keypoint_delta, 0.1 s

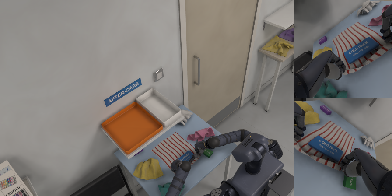R 159 1698 1063, -4 99 -12, -64 7 77, 0, tips 16 52 119, 19 58 126, 4 56 125, -13 50 121, -27 52 109. L 15 1698 951, 12 99 1, 61 -7 -79, 0, tips 15 -50 119, 17 -57 125, 3 -56 125, -12 -51 122, -28 -54 110. Base. Camera 1763, -9 71 70, 99 13 0

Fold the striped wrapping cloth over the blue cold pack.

R485495520509497489509499488t503519489i501478491m500490495r500500500l500500500 L485494520510498489510500489t504479488i503521491m501509496r500500500l501501500
